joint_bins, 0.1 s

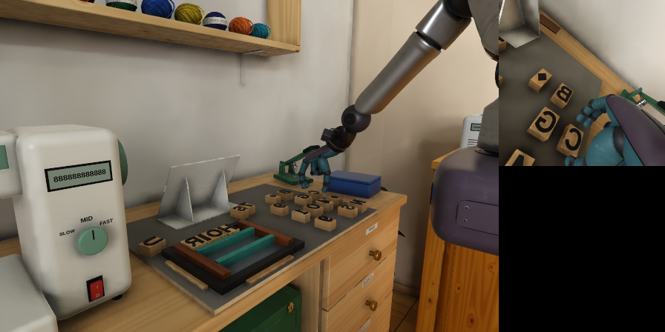R joints 62 59 36 96 -50 5 1, 550 -258 812, 0 -1 -100, 100 -1 0, 52, tips 15 13 125, 24 80 125, 6 80 126, -10 40 66, -22 39 60. Torso joints 685. Base. Camera 63 521 1062, 69 -70 -20, -72 -70 -1

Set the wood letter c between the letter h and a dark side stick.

126 130 126 126 128 127 128 138 128 128 128 128 128 128 128 128 128 128 128 128 128 128 128 128 128 128 128
